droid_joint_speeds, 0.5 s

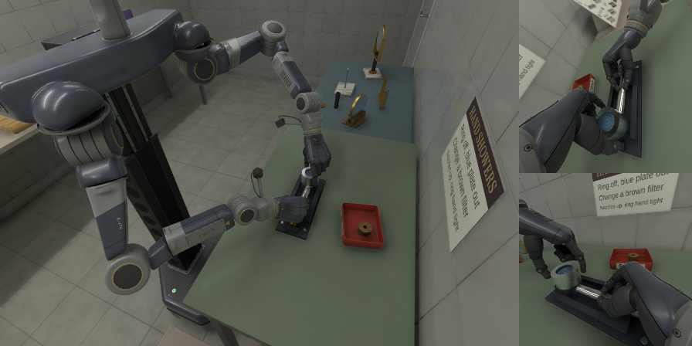R joints 47 33 -98 93 19 -25 65, 475 70 37, 5 72 -69, 98 11 18, 0, tips 16 38 124, 16 59 126, 6 44 66, -10 42 59, -21 41 53. L joints 56 90 -114 96 104 -32 -27, 481 173 71, 0 1 -100, -56 83 1, 47, tips 15 -4 125, 15 -89 126, 7 -44 74, -10 -41 65, -21 -39 59. Torso joints 624. Base. Camera 602 -474 702, -32 65 -69, 92 38 -6

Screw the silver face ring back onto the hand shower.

[0.00, 0.00, 0.00, 0.01, 0.00, -0.01, 0.00, 1.00, 0.000, 0.000, 0.000, 0.000, 0.000, 0.000, 0.000, 0.000, -0.003, 0.000, 0.000, 0.000, -0.001, 0.000, -0.002, -0.04, 0.09, -0.12, 0.30, -1.48, 0.04, 2.15, 0.51, 0.000, 0.000, 0.000, 0.000, 0.000, 0.000, 0.000, 0.000, 0.000, 0.000, 0.002, 0.001, 0.000, 0.000, 0.000, -0.003, 0.000, 0.000, 0.000]
